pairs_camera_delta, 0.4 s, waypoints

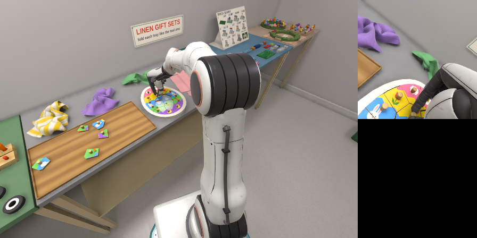R -129 -150 872, -5 64 77, -68 -59 44, 0, tips 21 51 176, 23 80 178, 9 64 89, -14 61 79, -31 59 73. Base. Camera 583, 0 -68 -74

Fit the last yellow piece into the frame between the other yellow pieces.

position x=+0 y=+0 z=+0 grip=+7 thumb thumb_x=+0 thumb_y=-6 thumb_z=+0 index index_x=-1 index_y=+5 index_z=+0 middle middle_x=+0 middle_y=-1 middle_z=+0 ring ring_x=+0 ring_y=+0 ring_z=+0 little little_x=+1 little_y=-1 little_z=+0 | base forward=+0 left=+0 turn_left=+0.0
